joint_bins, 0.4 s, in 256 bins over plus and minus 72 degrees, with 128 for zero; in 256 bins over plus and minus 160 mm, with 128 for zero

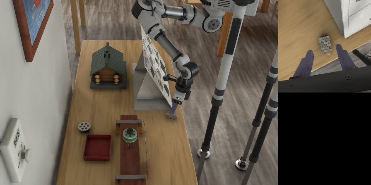R joints -29 107 -112 128 85 -73 153, 304 376 72, 20 1 -98, 4 -100 0, 51. Torso joints 681. Base. Camera 119 1547 1094, 23 -75 -63, -95 -31 3

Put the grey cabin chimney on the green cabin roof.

126 120 117 123 116 132 129 106 128 128 128 128
